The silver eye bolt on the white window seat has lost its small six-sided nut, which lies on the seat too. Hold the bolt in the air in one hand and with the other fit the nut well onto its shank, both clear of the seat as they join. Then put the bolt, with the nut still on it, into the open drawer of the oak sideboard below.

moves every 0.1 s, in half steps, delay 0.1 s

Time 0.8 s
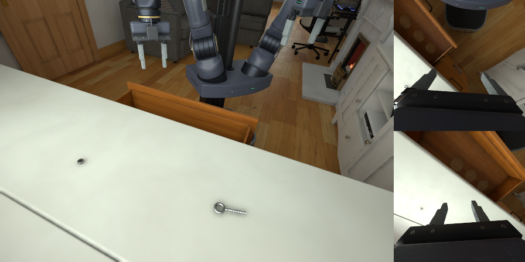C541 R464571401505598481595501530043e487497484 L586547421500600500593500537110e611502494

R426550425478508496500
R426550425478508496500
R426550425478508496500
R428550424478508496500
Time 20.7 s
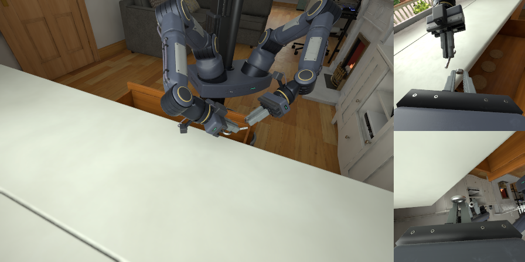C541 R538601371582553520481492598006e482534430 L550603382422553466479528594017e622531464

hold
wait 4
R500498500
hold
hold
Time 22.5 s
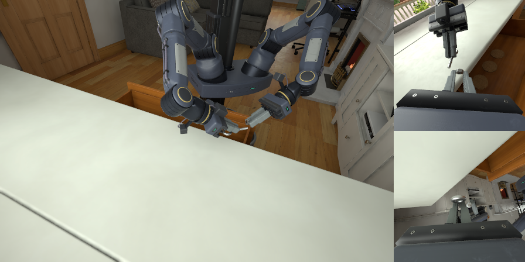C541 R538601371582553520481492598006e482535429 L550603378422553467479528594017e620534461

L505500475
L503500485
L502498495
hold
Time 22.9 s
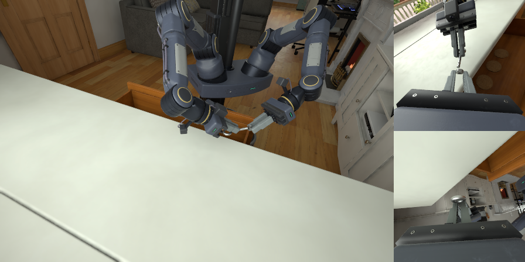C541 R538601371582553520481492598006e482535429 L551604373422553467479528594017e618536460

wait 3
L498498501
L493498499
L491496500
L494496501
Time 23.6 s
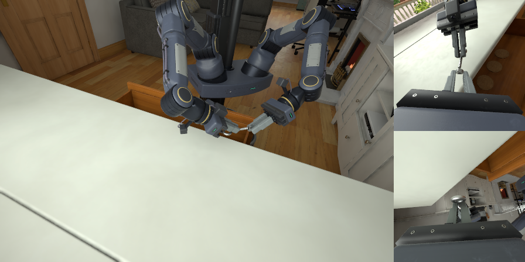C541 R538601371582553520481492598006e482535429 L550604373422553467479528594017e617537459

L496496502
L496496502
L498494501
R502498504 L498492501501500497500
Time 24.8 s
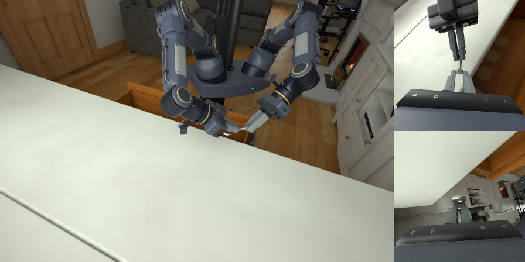C541 R538601371583553520482492598006e482535429 L547602372436571471487528595017e603533461

L498498501501500497500
L501498502
hold
hold
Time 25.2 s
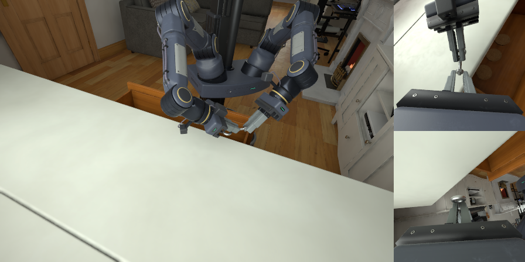C541 R538601371583553520482492598006e482535429 L547603372439573471488528595017e601533461

L496500502
L491500500
L484502499
L482502500
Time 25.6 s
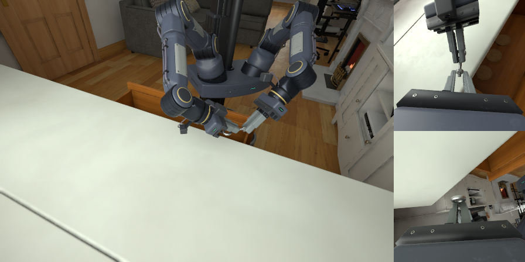C541 R538601371583553520482492598006e482535429 L545603372439573471488528595017e600534461

L484500499
L488498499498500501511
hold
hold
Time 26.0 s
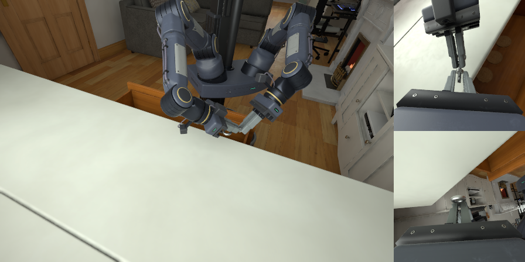C541 R538601371583553520482492598006e482535429 L542603371438573471488528595019e598535460

hold
hold
hold
L513486507502500499500
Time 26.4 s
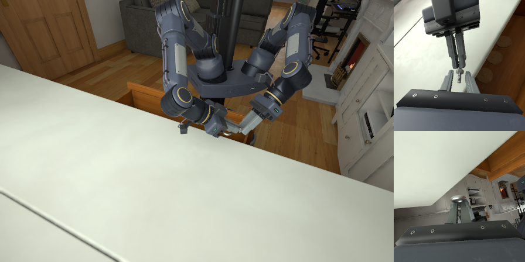C541 R538601371583553520482492598006e482535429 L542603371438573471488528595028e598535460

R500498504500502500500 L525470514
R500502522497508504500 L539450520
R501510547496514506500 L548438525500502500512
R500518576493522508500 L548440525
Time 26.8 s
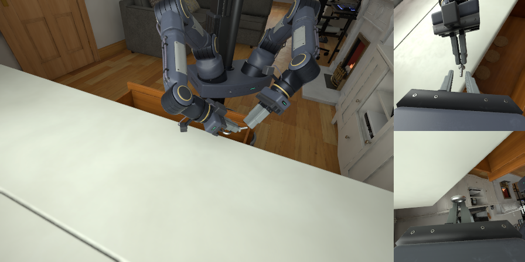C541 R538602374582554516485493599006e481533431 L548596374439573471488528595028e601530463

R499524595493528508500 L537456519500500500500
R497526605492532506500 L525470514
R498530606493532504500 L516478510
R499542599492530502500 L508490507
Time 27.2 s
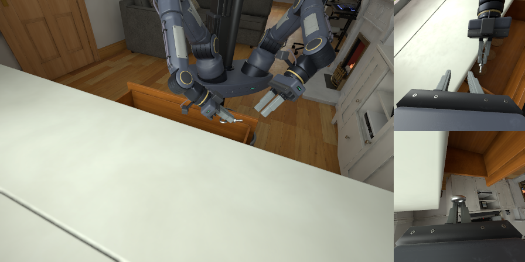C541 R538609396581558492510499599006e475516451 L555587378438573471488528595040e607522468

R498558589492526502500 L504496503
R500580570494520501500
R498596546496512502500
R499610525498506501500
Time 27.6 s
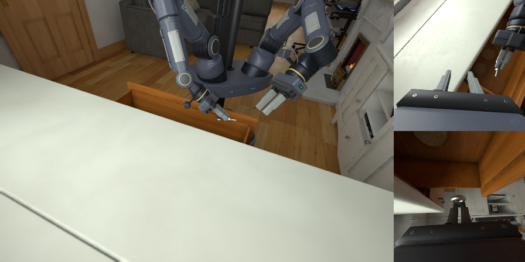C541 R538625411578558477526504597006e466522452 L556587378439574471488527595040e607522468

R500614513e429630453
R502612504e425646471
R501610502e431652488
R499600503500500504500e450632499
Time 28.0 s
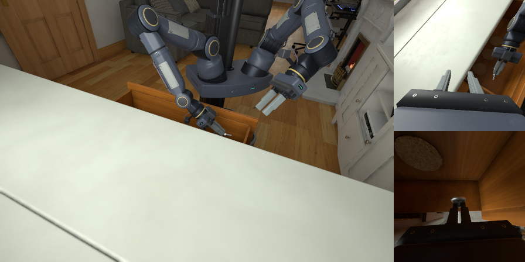C541 R538647412578558476526504596006e454544446 L556587378439574471488527595040e607522468

R498584501502500508500e471600501
R498566501504502512500e485570501
R498550501502502513500
R499534503501500511500
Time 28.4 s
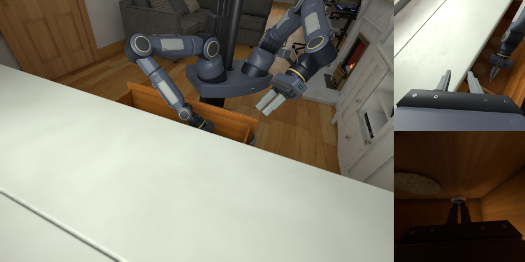C541 R538664412574563477527504596006e446567445 L556587378438574471488527595040e607522468

R498522501503500510500
R498508501
hold
hold
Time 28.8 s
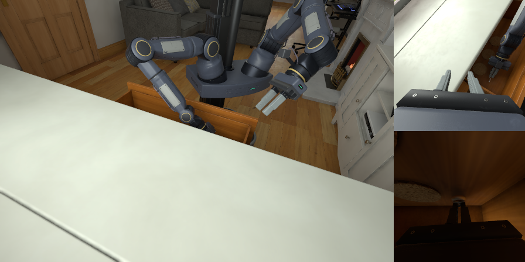C541 R537668412571567478527504596006e447570444 L556587378438574471488527595040e607522469

hold
R501500502
R501504502
R501508502
R501510502e496514502
R501510502e496514502
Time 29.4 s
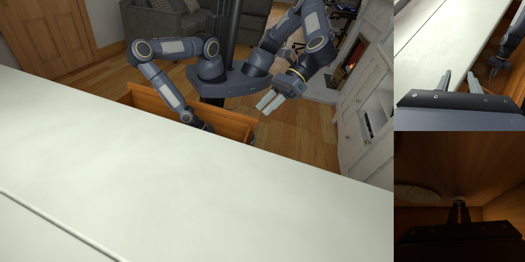C541 R537669412571567478527504596006e447572444 L556587378439574471489527595040e607522469

R501508502e498512501
R498508501e500510500
R501498502e503496496
Re505490493
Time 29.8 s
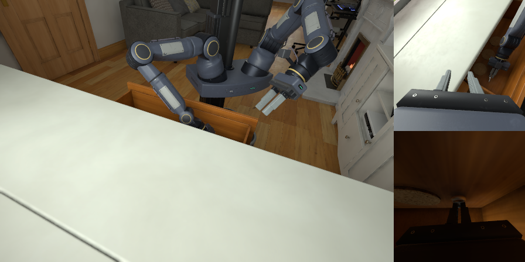C541 R537671412571566477526504596006e446574445 L556587378438573471489527595040e607522468

hold
hold
hold
hold
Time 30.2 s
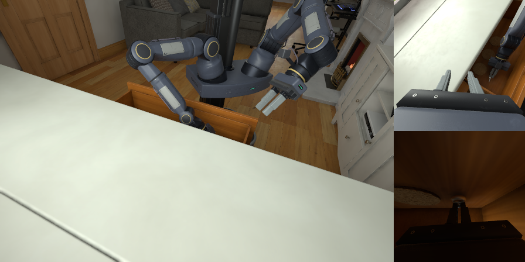C541 R537670412571567478527504596006e447573444 L556587378438574471488527595040e607522468

R498498501500500500516
hold
hold
hold
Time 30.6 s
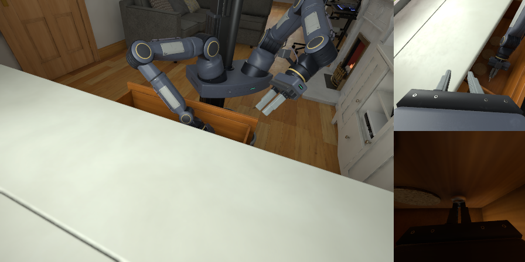C541 R537670412571567478527504596006e447573444 L556587378438574471489527595040e607522468

hold
hold
R501496502
R501488502
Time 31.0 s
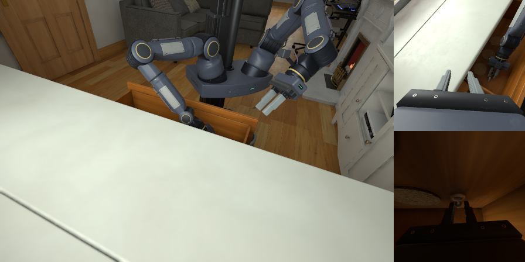C541 R537670412571567478527504596022e447572444 L556587378438574471489527595040e607522468

R501474502e496482506
R503456501e496466509
R501432502499500503528
R501406502501500506500
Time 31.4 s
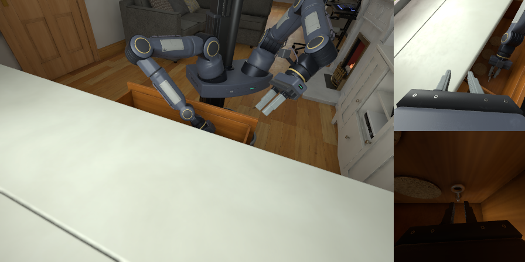C541 R537664412571567478527504596022e446569445 L556587378439574471489527595040e607522468

R501386502503500510500
R499380503504500516500
R497384504505500518500
R498380501505500520500
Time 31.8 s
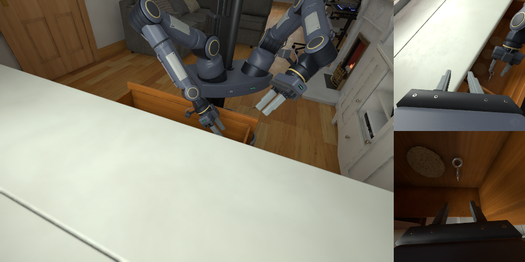C541 R537637412563575479526505596050e462529448 L556587378438574472489527596040e607522468

R498392501505500518500
R500408500503500514500
R498430501503500510500
R498452501504500507500
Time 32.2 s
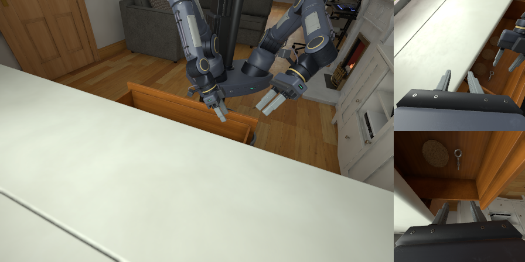C541 R536619412554582481526505596050e480508459 L556587378438573472489527595040e607522468

R498470501503500505500
R501488502
hold
hold
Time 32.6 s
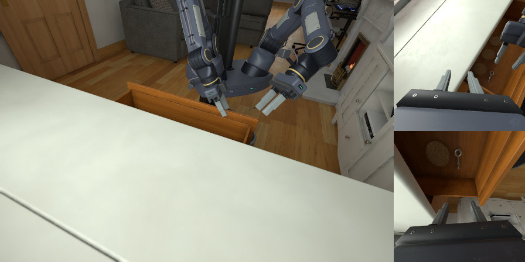C541 R536614412552584483526504596050e484503466 L556587378439574471489527595040e607522468

hold
hold
hold
hold
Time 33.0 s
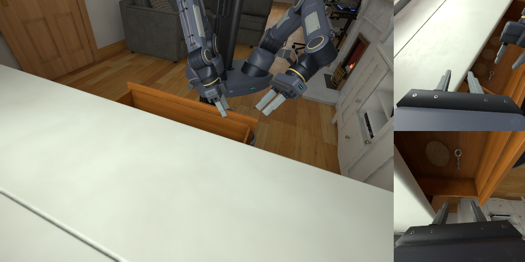C541 R536614412552584483526504596050e484503466 L556587378438574471488527595040e607522468

hold
hold
hold
hold
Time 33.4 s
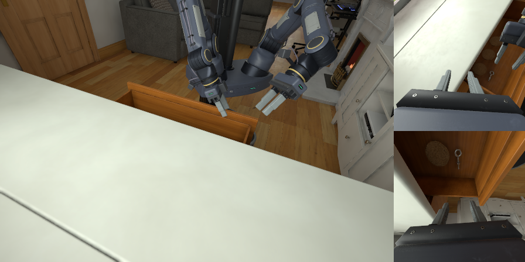C541 R536614412552584483526504596050e484503466 L556587378439574471488527595040e607522468

done
